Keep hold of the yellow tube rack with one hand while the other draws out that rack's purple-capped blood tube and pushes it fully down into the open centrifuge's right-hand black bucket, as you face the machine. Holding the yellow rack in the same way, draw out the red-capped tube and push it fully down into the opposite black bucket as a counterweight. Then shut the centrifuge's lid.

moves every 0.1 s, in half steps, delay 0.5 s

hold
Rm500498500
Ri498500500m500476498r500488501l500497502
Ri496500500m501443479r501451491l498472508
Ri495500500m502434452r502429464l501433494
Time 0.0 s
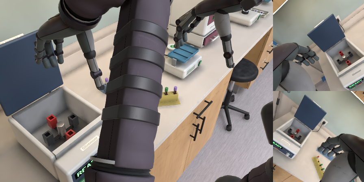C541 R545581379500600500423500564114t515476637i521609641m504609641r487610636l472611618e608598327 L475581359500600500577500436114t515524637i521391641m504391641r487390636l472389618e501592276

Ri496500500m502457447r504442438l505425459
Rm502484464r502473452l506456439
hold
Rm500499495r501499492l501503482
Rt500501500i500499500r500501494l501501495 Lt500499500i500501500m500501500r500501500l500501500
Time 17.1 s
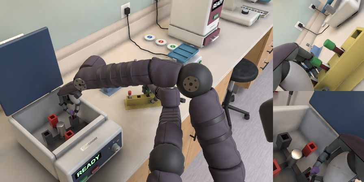C541 R441688434499600494405501530000t515530639i516553640m507538565r490536557l477535552e546610389 L524709483467589532504536407028t515481639i521439640m504438640r488440636l473441621e527649350

Rt500502499i500498499
R500500496t500499500i500501500
Rt500497500i500503500
Rt500495500i500505500
Rt500490500i500510500m500498506r500498505l501498505
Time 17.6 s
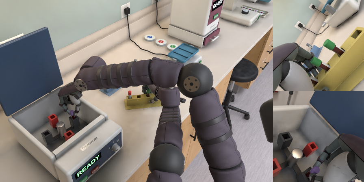C541 R441688434499600494405501530000t516530639i516553640m507538565r490536557l477535552e546610389 L524709483467589532504536407028t515481639i521439640m504438640r488440636l473441621e527649350

Rt500494500m500497509r501498506 Lt501487498r499501500
Ri500505500m500498510r501498506l500499507
Rm500500508r500499507l500499506
Rr500498506
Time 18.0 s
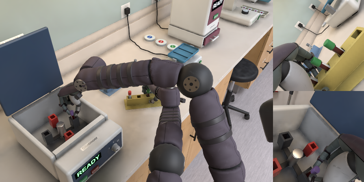C541 R441688434499600494405501530006t515526639i516556640m507538565r490536557l477535552e546610389 L524709483467589532504536407028t515481639i521439640m504438640r488440636l473441621e527649350

Rt500500501m500500503l501499503
R499496497r500499502
R499492497
R500480496
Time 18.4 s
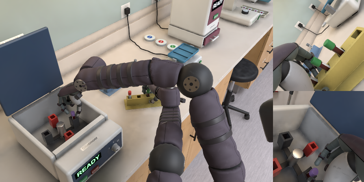C541 R441688434499600494405501530014t515520639i516564640m507535576r491533565l477533560e546610389 L524709483467589532504536407028t515481639i521439640m504438640r487440636l473441621e527649350

R502462496
R506436501
R516416509502502501500
R542420528504504502500
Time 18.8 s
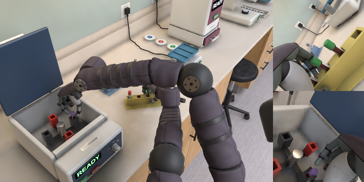C541 R441688434499600494405501530014t515520640i516564640m507535579r491532570l478532562e546610389 L524709483467589532504535407028t515481639i521439640m504438640r487440636l473441621e527649350

R569438549506508501500
R593466567506510501500
R603490575506510501500
R606510577506510501500
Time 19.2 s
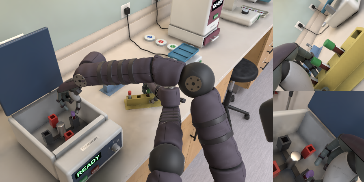C541 R442679434499600494405501530014t515520640i516564640m507535579r491532570l478532562e548608388 L524709483467589532504535407028t515481639i521439640m504438640r487440636l473441621e527649350

R607520580508512502500
R607526580508512502500
R606530577508512502500
R604532576508510502500
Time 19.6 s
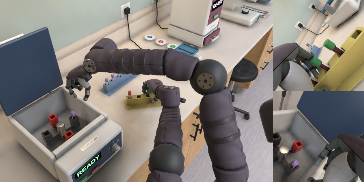C541 R455672444497600497406498535014t515520640i516564640m507535579r491532570l478532562e557605387 L524709483467589532504535407028t515481639i521439640m504438640r487440636l473441621e527649350

R604534576508510502500
R604532576506510501500
R601536574506512501500
R589548565506510501500
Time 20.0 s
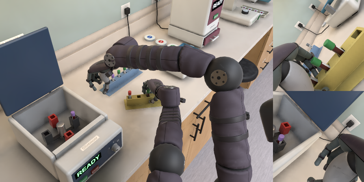C541 R472676458496600502409496541014t515520640i516564640m507535579r491532570l478532562e566603388 L524709483467589532504535407028t515481639i521439640m504438640r487440636l473441621e527649350

R572560551506508501500
R547566531
R523564513
R506556501
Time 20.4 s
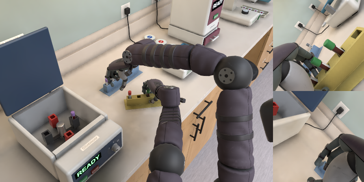C541 R489682471495600506411493546014t515520640i516564640m507535579r491532570l478532562e572604390 L524709483467589532504535407028t515481639i521439640m504438640r487440636l473441621e527649350

R501546498
R501528498
hold
Li500508497m501505498r501502500
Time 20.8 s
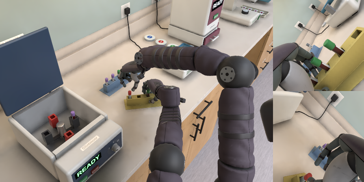C541 R499692479495599508413491549014t515520640i516564640m507535579r491532570l478532562e574606393 L524709483467589532504535407028t515481639i521439640m504438640r487440636l473441621e527649350

hold
hold
Rt500506500i500496501
R498496499
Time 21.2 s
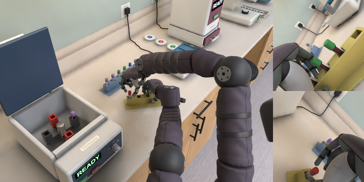C541 R499699479495600508413491549014t515520640i516564640m507535579r491532570l478532562e573607395 L524709483467589532504535407028t515481639i521439640m504439640r487440636l473441621e527649350

Rt500505500i500495500
Rt500505500i500494500
R499498497t499505500i499494500
Rt499505500i499494500
Rt500505500i500494500
R499494497t501503499i501495498
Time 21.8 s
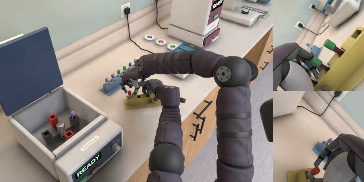C541 R499699479495600508413491549007t515525640i516561641m507535579r491532570l478532562e573608395 L524709483467589532504535407028t515482639i521439640m504439640r487440637l473441621e527649350

R499480497t501507497i501492496m500500498r500501498l500500498
R499460497t501511496i501489494m500500496r500500496l500500497
R501438498i501490496r500500496
R498422495m500500496r500501496l500500497
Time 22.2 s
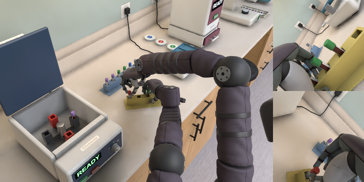C541 R499699479495599508413491549000t515530640i515555642m507535579r491532570l478532562e573608395 L524709483467589532504535407028t515482639i521439640m504439640r487440637l473441621e527649350

R487410486t501511497m500500496r500501496l500500497
R473402471500498500500m500500496l500501497
R448402453501496498500m500500496r500501497l500501497
R432408437m500500496r500501497l500501497
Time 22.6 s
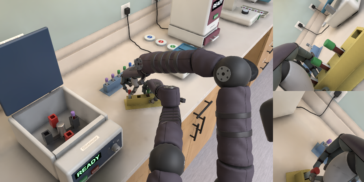C541 R499695479495599509413491549000t515530639i515553640m507535576r491532567l478532560e574607394 L524709483467589532504535407027t515482639i521439640m504439640r487440637l473441621e527649350

R418418425500494500500
R412424419500494500500m500501497r500501497l499501498
R409434417500494500500
R403442415500494500500
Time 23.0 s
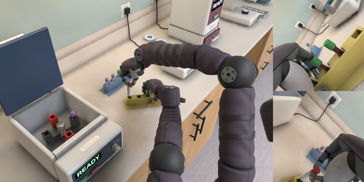C541 R496681477495599509413491548000t515530639i515554641m507535572r491533562l478533557e575603389 L524709483467589532504535407027t515482639i521439640m504439640r487440637l473441621e527649350

R401452411500494500500m499502499r500502499l500502499
R399460410500492500500
R398468407500492500500
R398476407
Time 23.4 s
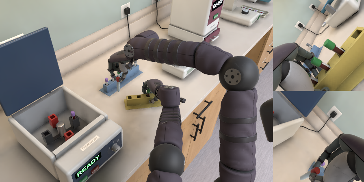C541 R483668465495600508411492546000t515530639i515554641m507536567r491535559l478534553e572601384 L524709483467589532504535407027t515482639i521439640m504439640r487440637l473441621e527649350

R396484406502494501500
R396490406502494501500
R396498406502492501500
R396500406499494502500
